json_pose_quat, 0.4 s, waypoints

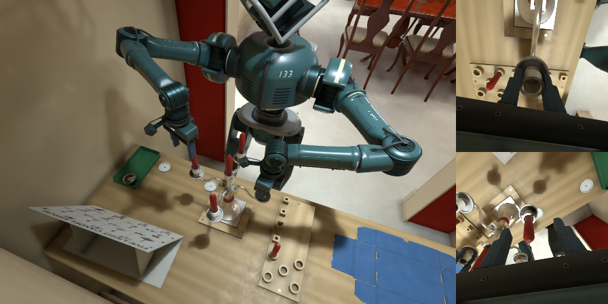R 427 -160 361, 0 0 -100, -31 -95 0, 66. L 393 117 238, 1 -4 -100, -100 9 -1, 30. Base. Camera 840 176 961, -59 -26 -77, -41 91 1
{"right": {"position": [0.427, -0.160, 0.361], "rotation": [0.002, 0.988, -0.156, 0.000], "gripper": 0.066}, "left": {"position": [0.393, 0.117, 0.238], "rotation": [0.010, 0.675, -0.738, 0.017], "gripper": 0.030}, "base": [0.000, 0.000, 0.000]}

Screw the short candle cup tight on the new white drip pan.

{"left": {"position": [0.394, 0.117, 0.238], "rotation": [0.005, 0.460, -0.888, 0.017], "gripper": 0.021}}
